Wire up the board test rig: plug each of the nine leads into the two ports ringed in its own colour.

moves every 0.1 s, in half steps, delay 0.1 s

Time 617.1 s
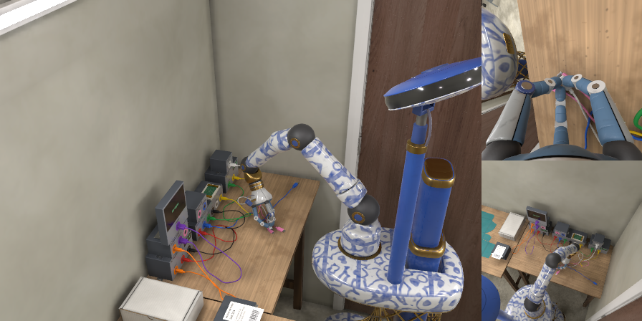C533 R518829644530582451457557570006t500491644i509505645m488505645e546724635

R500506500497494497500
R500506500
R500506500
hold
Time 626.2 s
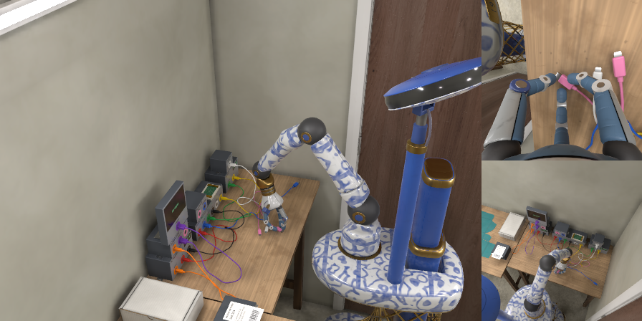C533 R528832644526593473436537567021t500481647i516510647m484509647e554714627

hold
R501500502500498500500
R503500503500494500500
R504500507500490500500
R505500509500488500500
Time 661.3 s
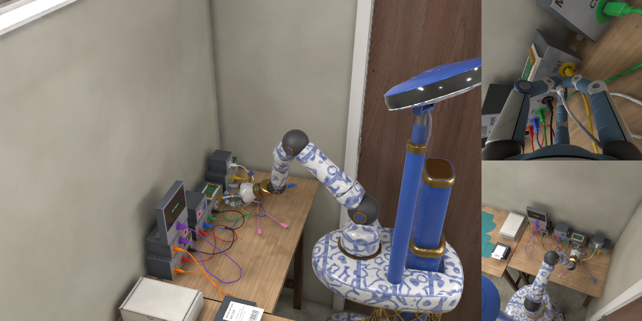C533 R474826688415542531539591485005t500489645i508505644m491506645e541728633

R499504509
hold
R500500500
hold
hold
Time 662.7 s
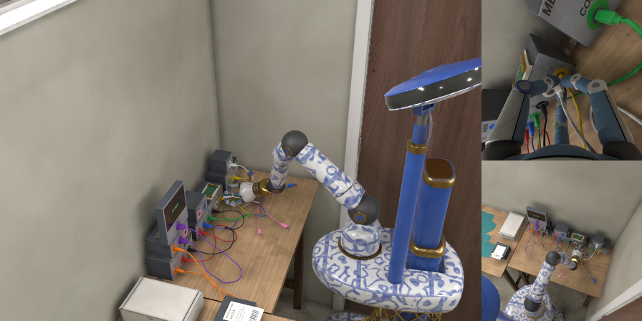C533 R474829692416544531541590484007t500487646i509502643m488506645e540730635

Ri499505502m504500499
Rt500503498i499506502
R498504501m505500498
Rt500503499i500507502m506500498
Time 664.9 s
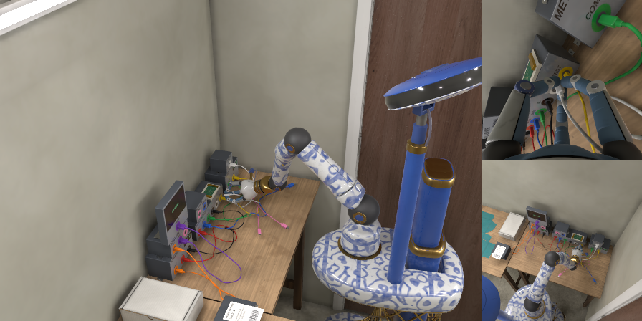C533 R475824690416544531541590484005t500489645i508503643m490507645e543726633

hold
hold
hold
R502500493499500496500
R504500486498500492500i498498499m505497498
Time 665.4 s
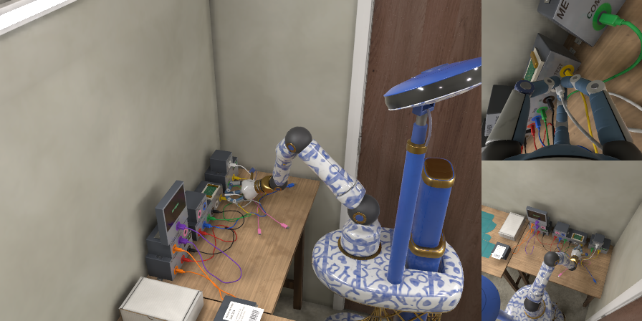C533 R476824689416544531541590484005t500489645i508503643m490507645e544726632

R502500479496498489500
R501500477495498485500
R503502476495500483500
R503506476494500481500
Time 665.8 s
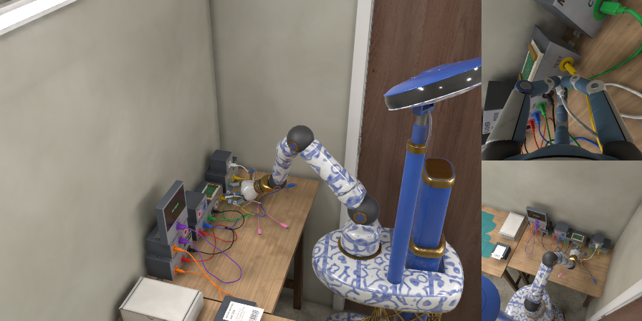C533 R476824686419551529548586482005t500489645i508502644m490507646e545722629

R502510479492498482500
R500514479492498482500
R501518483494500481500
R500520485494500481500
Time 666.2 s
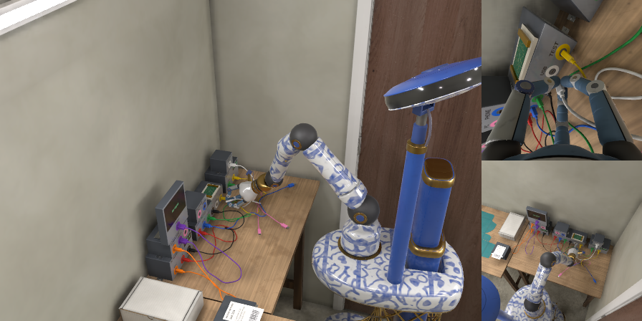C533 R477826681426562526558578479005t500489645i508502644m490507646e547719627

R499520490494498481500
R498520494495498483500t500504498i497498498m503496498
R501518497496500487500
R499514498497500490500i496501499m506495497
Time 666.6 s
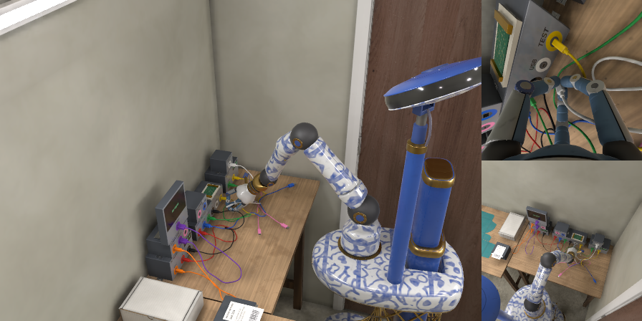C533 R477831679435572523568569476005t500489645i508502644m490507646e548719628

R500510500
R500508500497500499500
hold
Rm505496497
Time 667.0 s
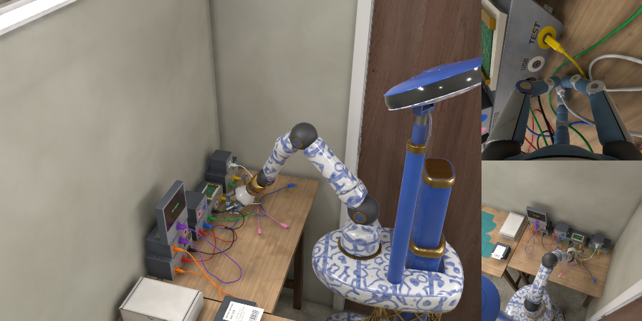C533 R477833679438575522571566475005t500489645i508503644m491507646e548720630

Rt500502499i499501500m503497498
Rt500497501i503504502m498500500
Rt500495501i506505502m495502501
Rt500495501i507505502m494502501
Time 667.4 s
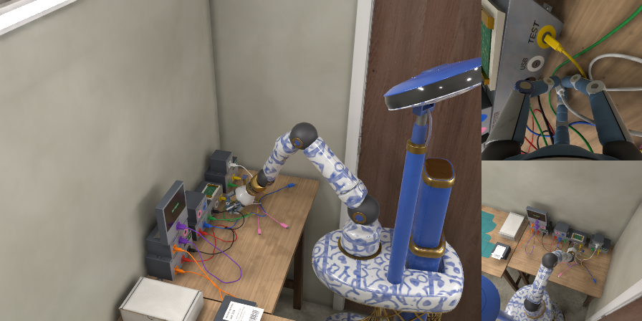C533 R477834679438576521571566474006t500488646i508504644m491506645e548720630

Rt500496501i506505502m494503502
Rt500497500i506505502m493504502
R500500500t500497500i508506502m492505502
R500498500i508506502
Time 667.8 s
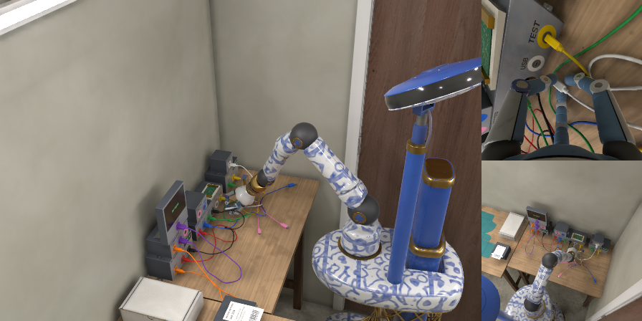C533 R477833679438575521571566474016t500482647i513507646m486507646e548720630

R499498498t500495500i511508501m490507501
Rt500497500i508508501
R499500498t500495500i510509501m491507501
R499498498m493507501
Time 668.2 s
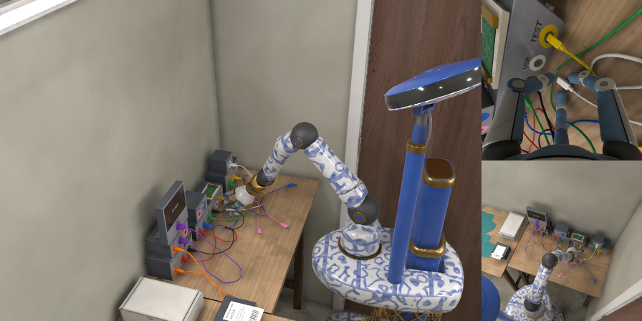C533 R477833678438575521571566475030t500478647i520510646m479511646e548720630

Ri507508502m494506501
Rm496505501
Rm498504501
Ri503505502m499503501
Ri502505502
Rm500502502
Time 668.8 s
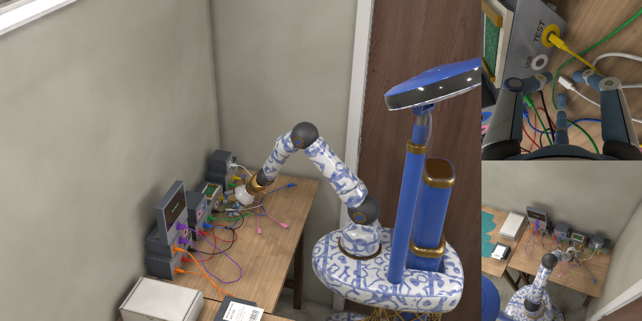C533 R477832678438575521571566474039t500475647i524514646m475514646e549719629

Rt500503500i500502501m500501501
R501502502i496499500m504498500
R499500503500498500500t500505500i495498500m505497500
R499500503502488499500i495498500m505498500
R496500501500478500500i496497500m505497500
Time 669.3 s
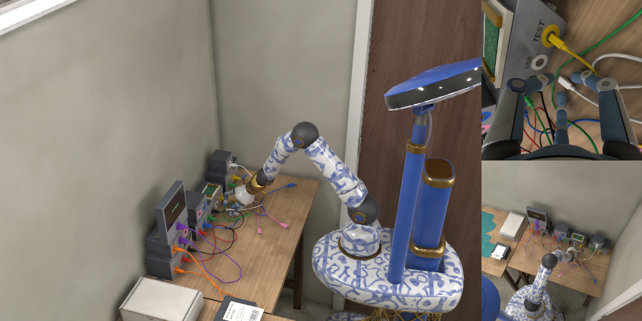C533 R477832678438575521571566476031t500479647i521512647m478512647e549719630

R496502501500476500500i498499499m503499499
R494502502500480500500t500505498i494497497m506497497
R496504499500488500500t500501499i499499499m502499499
Rt500504499i496497499m505497499
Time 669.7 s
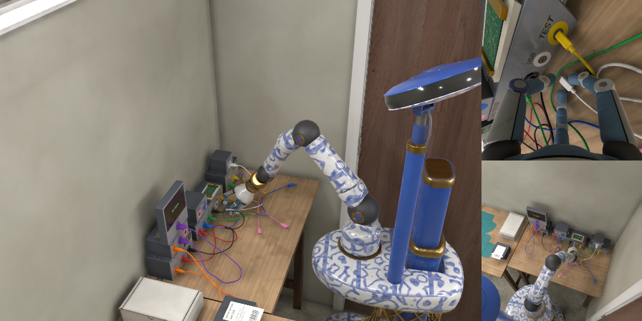C533 R476833678436576512575565487022t500482646i516510645m483510645e551721635

Ri497498499m504498499
hold
Rt500497501i502501501m498501501
Rt500496501i503502502m496502502
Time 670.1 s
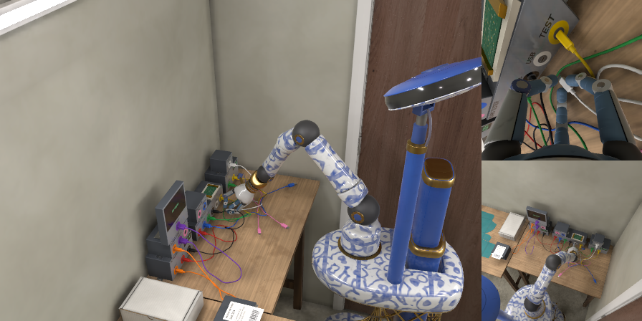C533 R476833678436576511575565487016t500485645i514508644m486508645e550721635

Rt500498501i504502502
R500502500t500503499i498499499m502499499
Rt500501500i499500500m501499500
Rt500501500i498499500m502499500
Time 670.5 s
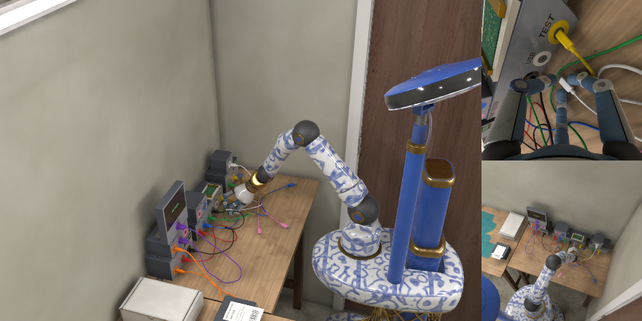C533 R476833678435576511575565487019t500483646i516509645m484509646e550721635

Rt500502499i496498499m504498499
Rt500503499
Rt500503499m504498498
Ri497498499
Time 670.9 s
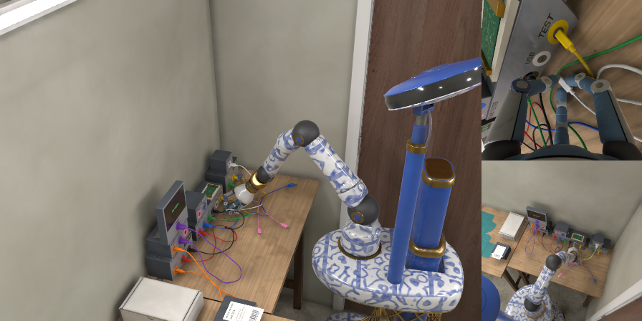C533 R476833678436576511575565487014t500485645i513507645m487507646e550721635

R500502500i498499499m503499499
Rt500501500i497499499m503499499
R500502500
Rt500501500
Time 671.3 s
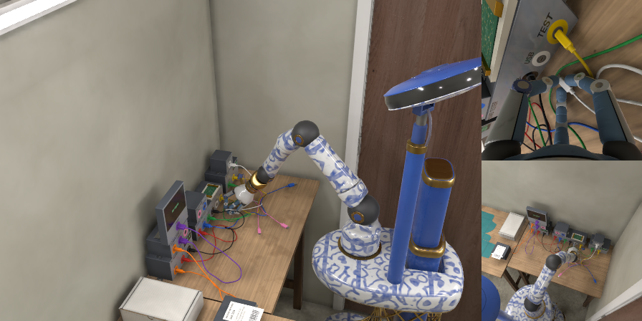C533 R476834678435576511575565487013t500487645i513507645m487507645e550721636

Rt500501500m504499499
Ri496499499
hold
Rt500501500
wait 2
Rt500501500m505499499
hold
Ri495499498
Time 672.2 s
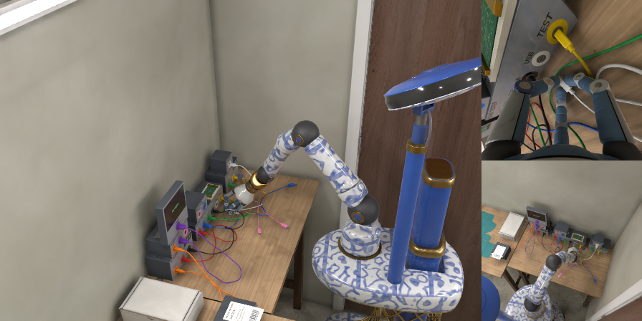C533 R476834678436576511575565487011t500489645i513506645m487506646e550722636

Rt500501500m505499498
hold
Rm505499498
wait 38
R500502500
hold
Ri495499499m505499498
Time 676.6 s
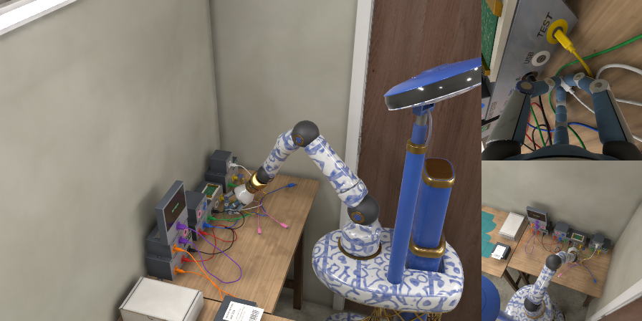C533 R476834678435576511575565487009t500490645i513506645m488505646e550722636

R500500500
hold
Rt500501500i494499498
hold
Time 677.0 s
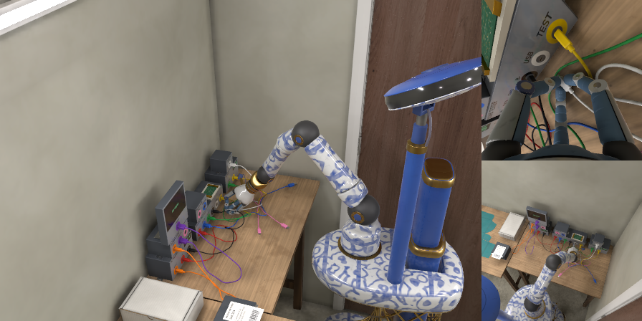C533 R476834678436576511575565487009t500490645i513505646m488505646e550722636

Rm506499498
R500496500
R500492500
R501490502
R501488502
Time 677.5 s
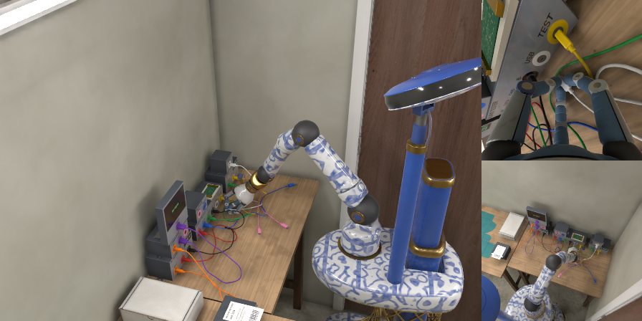C533 R476833678436576511575565487008t500491645i513505646m488505646e550721635

R501486504
R501486504
R501490504
R501494502
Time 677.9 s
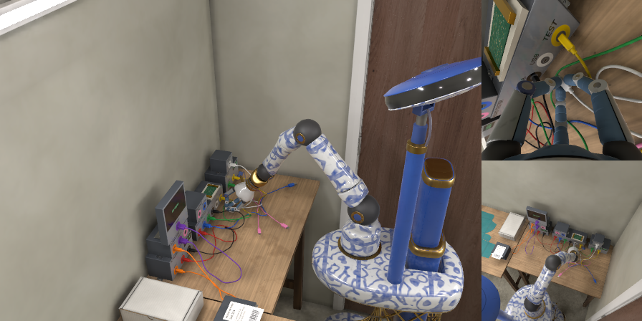C533 R476831678436576511575565487008t500491645i513505646m488505646e552720635

hold
hold
hold
R501494502
R501488504501504502500
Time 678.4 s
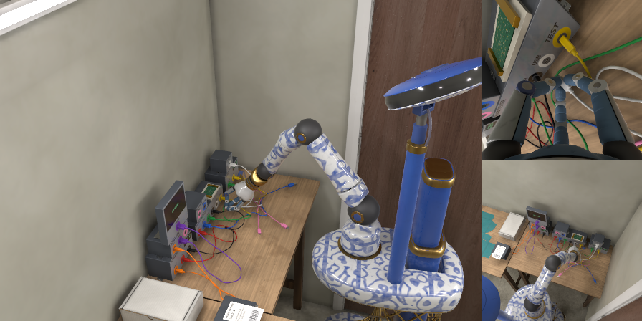C533 R476830679435576511575565487008t500491645i513505646m488505646e552719635

R501482508501506504500
R502482512501508504500
R502482518501508504500
R500484521501508504500
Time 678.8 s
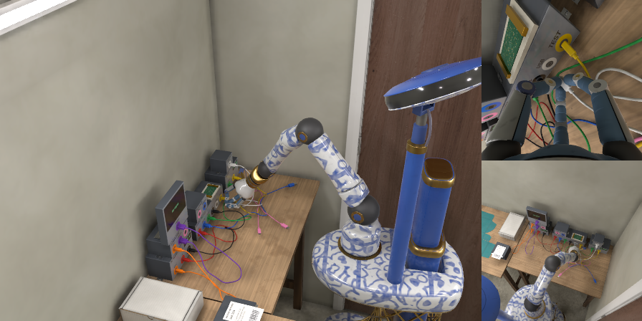C533 R476827680435575513573567486008t500491645i513505646m488505646e554718634

R498488526501510504500
R496494528501510504500
R497498530501510504500
R496500528501510504500
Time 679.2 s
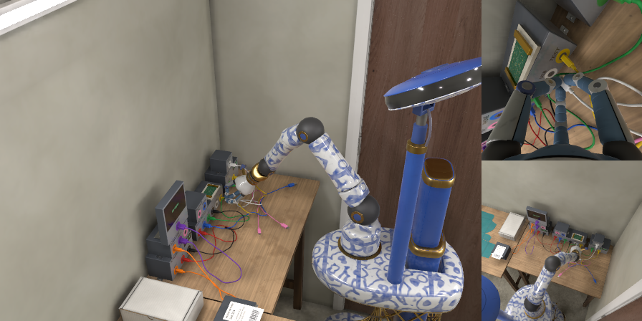C533 R476824685434572518570569481008t500491645i513505646m488505646e554718634

R495502523501508504500
R491504518501508504500
R492504513501506504500
R494504508501506502500
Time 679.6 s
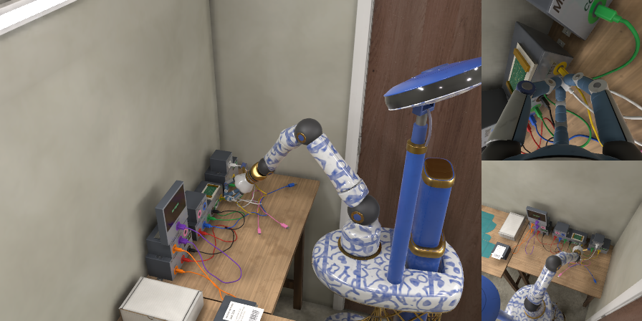C533 R475825691433571523567571477008t500491645i513505646m488505646e552720636

R497502503
R498500501
hold
hold
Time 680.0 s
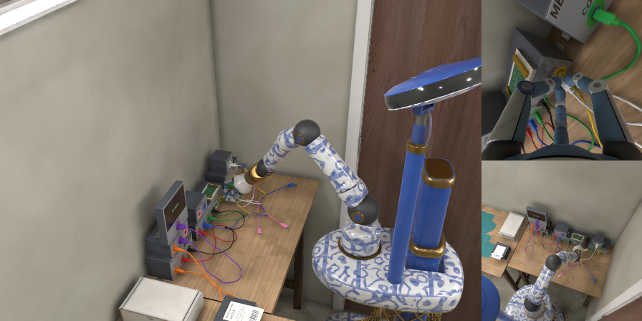C533 R474825692433570525565571476008t500491645i513505646m488505646e551721635

hold
R498502501500502500500
R499506503501504502500i495499498m505499498
R496508501
R498508501501500504500t500499500
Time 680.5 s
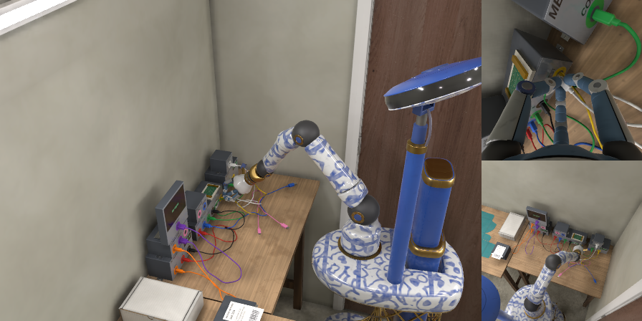C533 R474826692433569526565572475008t500491645i513505646m488505646e550721635

R500508500502500508500i495500499m505500499
R500506500504500511500i496500499
R499508498505500515500m504501499
R502508499506500519500
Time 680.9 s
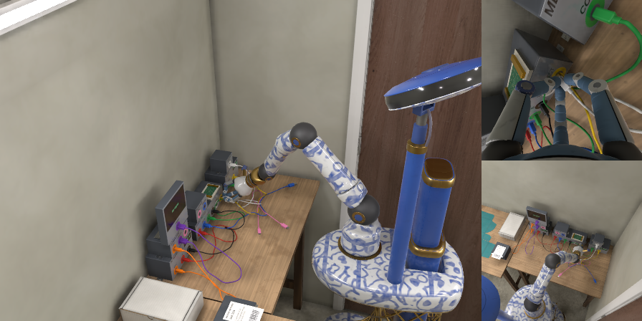C533 R473827692429565527560576476009t500490645i513505646m488504646e548723634

R502510499508500518500
R503508501508500518500
R503508501507502517500
R503508501507502515500
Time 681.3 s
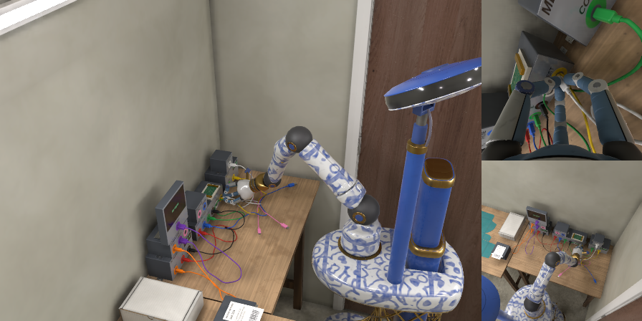C533 R474828692421553530550585480009t500490645i513504646m488503646e544726634

R501506502503500510500
R501504502502500506500
hold
hold
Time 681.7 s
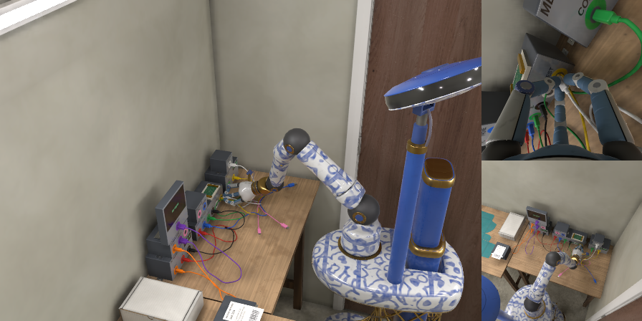C533 R474829692418547532544588482009t500489645i513505646m487503646e542729635

R500504500
R500506500
R500506500500500500500
hold
hold
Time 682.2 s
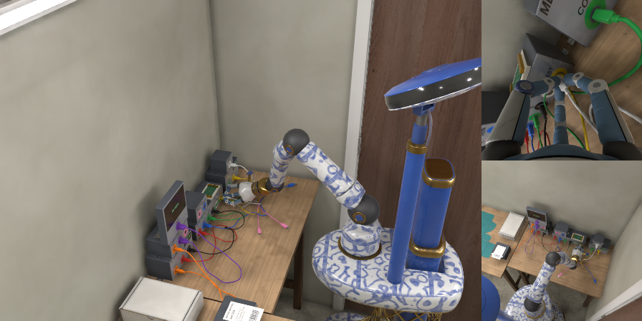C533 R474829692418547532544588483009t500489645i513505646m487503646e542729635

Ri496501499
Rt500498501i498502500m502503500
Rt500496501i500503500m500504501
Rt500496501m499504501
Rt500496501i500503500m500505501
hold
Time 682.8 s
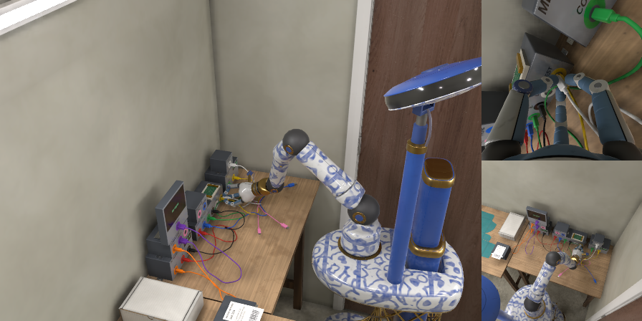C533 R474829692418547532544588482014t500485646i513507646m487506647e542729635

Ri500501500m500503500
hold
R500498500t500499500i502501500m498502500
hold
Rm499500500
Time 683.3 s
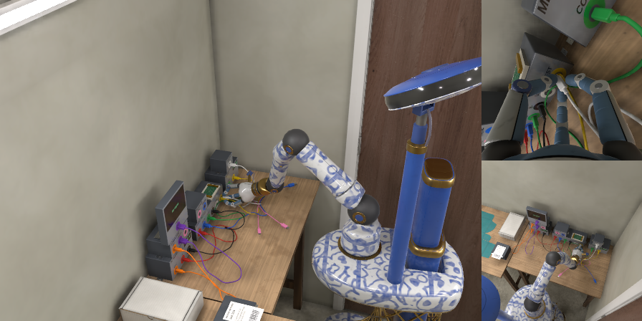C533 R474829692418547532544588482017t500483647i513508646m486509647e542729635

R500496500i501500500
R500494500m500499500
R500494500
R500494500
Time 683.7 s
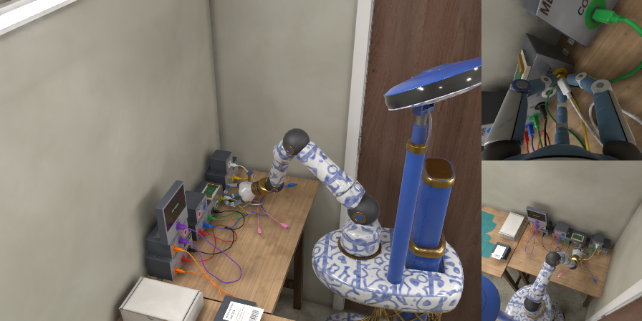C533 R474829692418547532544588482019t500483647i515509646m485510647e542729635

hold
hold
hold
Rt500499500i501500500m499500500
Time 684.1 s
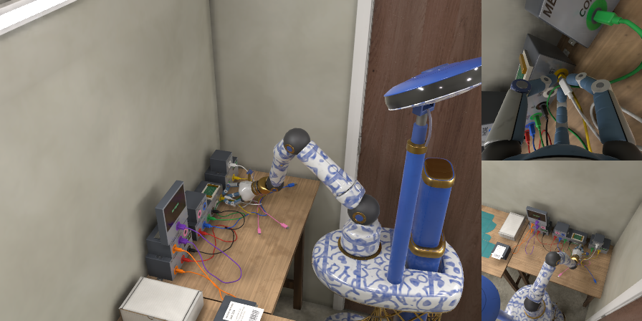C533 R474828692418547532544588482019t500483647i515509646m485509647e542728634

R502500499t500498500i501501500
R504500499500506500500
R507500496500510500500t500501500i499500500m501500500
R507500496500508500500t500501500i499499500
hold
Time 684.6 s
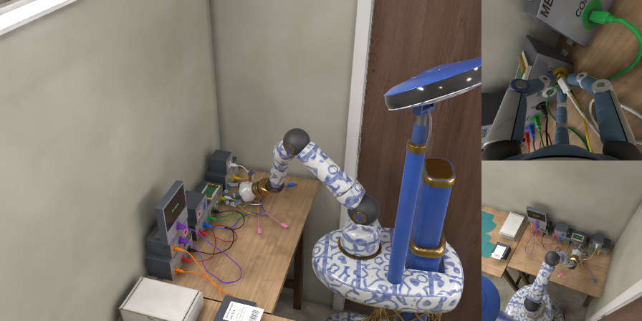C533 R475828691419547536543588481020t500482647i516509646m484509647e542728633

hold
hold
Rt500501500m501499500
Rt500504498i495497498m506496497
Rt500502500i498499500m502498500
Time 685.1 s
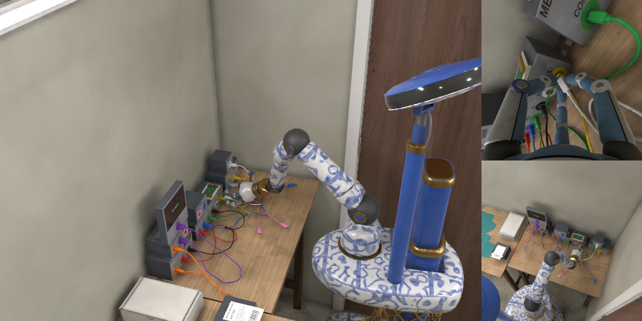C533 R475828691420547536543588480018t500483647i515509646m486509647e542728632

Rt500502499i497498499m503498498
Rt500505498i493496496m508496496
Rt500509496i488493493m513493493
Rt500508496i487494493m513494493
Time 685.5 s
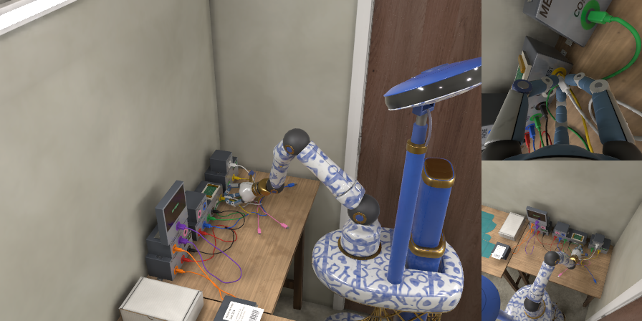C533 R475828691420547536543588480011t500487645i513506645m488505645e542728633

hold
hold
Rt500504498
hold
hold
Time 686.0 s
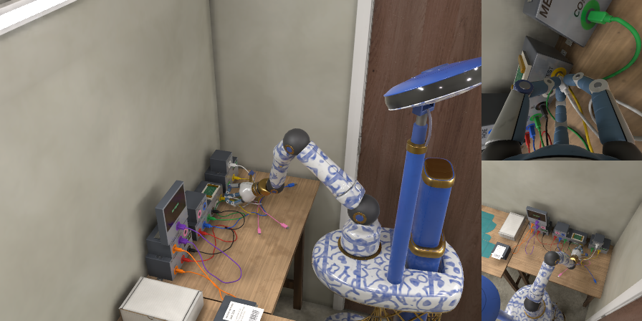C533 R475828691420547536543588480008t500490644i513505645m489505645e542728633

Ri488497494
hold
hold
Ri487497494
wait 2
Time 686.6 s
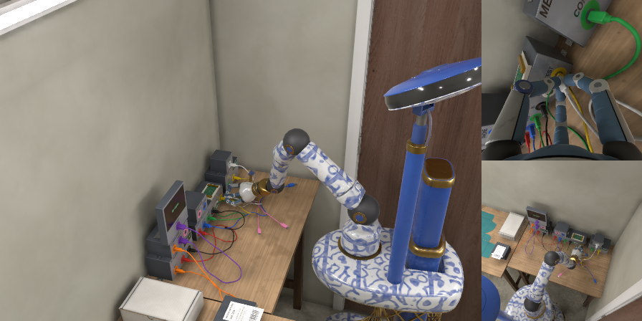C533 R475828691420547536543588480008t500490644i512505645m489505645e542728633

R499496498502498499500m513496493
R499492498
R498490494503496497500
R497490490503496497500
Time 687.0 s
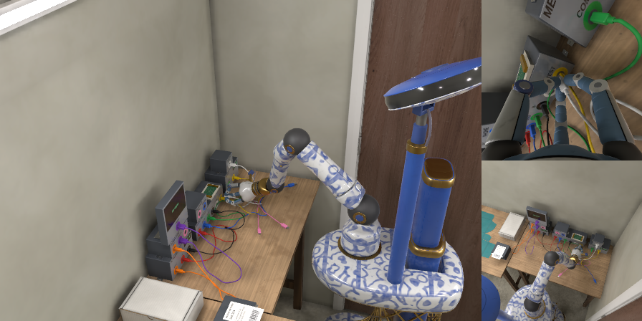C533 R475827691419547536543588481008t500490644i512505645m489505645e542727632

R493492485503496497500
R491494480505494496500
R488496476505494496500
R488498475505494496500m513497493
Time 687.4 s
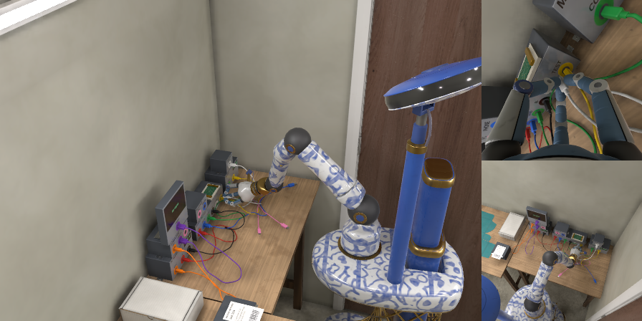C533 R473826688419548534547587486008t500490644i513505645m489505645e542725630

R486502475505494496500
R488506476505494496500i487497493
R490508480503494497500
R491510484503496497500i486498493
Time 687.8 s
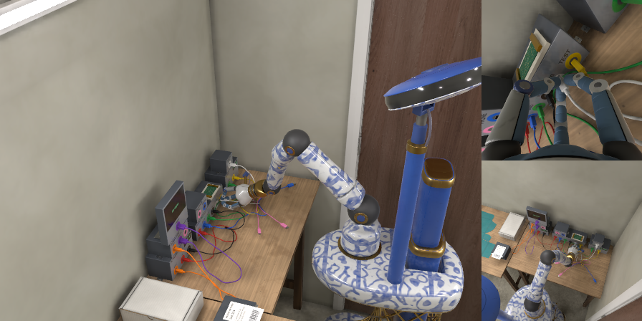C533 R471826683419549533549587491008t500490644i513505645m489505645e541725627

R493510490504496499500t500503499
R494508494t500505498i488495494m512494494
R497504497
hold
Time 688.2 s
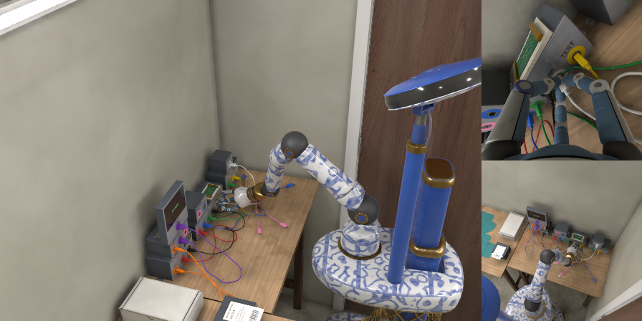C533 R469828681419549532550586494008t500490644i512505645m488505645e540727626

hold
R500500500i487495494
hold
R498502501502502499500
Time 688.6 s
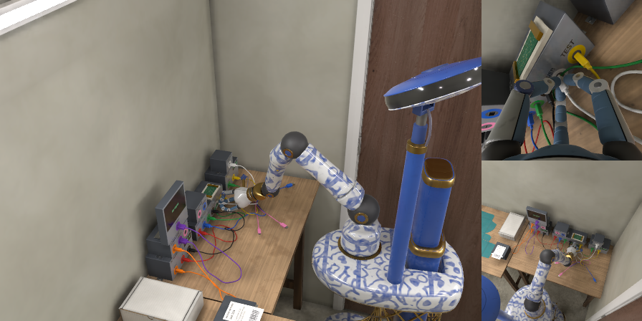C533 R469828681419549532550586494008t500490644i513505645m489505645e539727626

R494504502502504499500t500506497
R494504500501502497500m513495493
R496504501499502496500
R500506500498500494500
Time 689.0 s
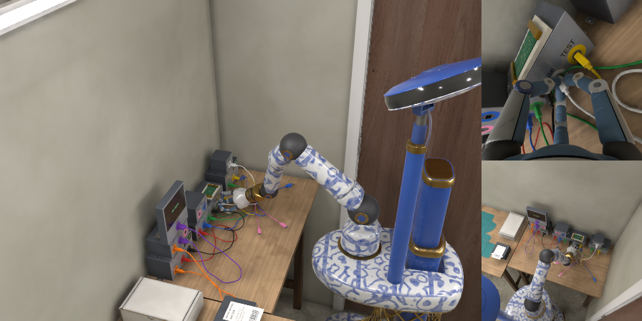C533 R468829681420550533551586494008t500490644i513504645m489505645e538727625

R500510500498500492500
R500512500497500490500
R498510501497500490500t500505498
R498510501497500490500
